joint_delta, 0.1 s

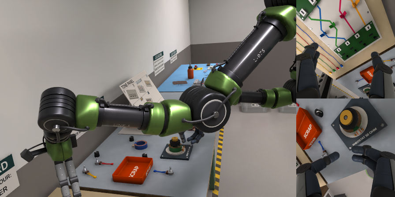R joints -37 -2 101 32 -45 129, 471 123 73, 32 26 -91, -27 -90 -35, 27, tips 0 -23 130, 12 21 131, -12 21 131. L joints 53 42 65 40 -94 108, 526 682 189, 3 1 -100, 89 -45 2, 126, tips 0 75 145, 12 -74 147, -12 -74 147. Torso joints 715. Base. Camera -10 1039 572, 56 -78 -28, -82 -56 -9

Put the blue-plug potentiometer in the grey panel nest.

R428626362394453657501t500500500i500501500m500501500 L500500499500500500500 B500500500
